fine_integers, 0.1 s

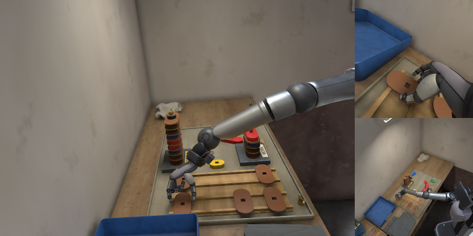R 673 -438 45, 29 29 -91, 71 -71 0, 35, tips 13 6 104, 13 72 105, 5 36 62, -9 34 55. Base. Camera 1143 164 622, -59 -72 -38, -74 66 -11
67343,-43848,4488,-27052,-11222,-5788,3533,1268,633,10442,1265,7219,10538,528,3633,6208,-871,3369,5514,0,0,0

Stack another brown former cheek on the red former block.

67372,-43851,2926,-27043,-11216,-5782,3856,1244,452,10439,1240,7386,10534,527,3629,6272,-918,3371,5542,2,2,0
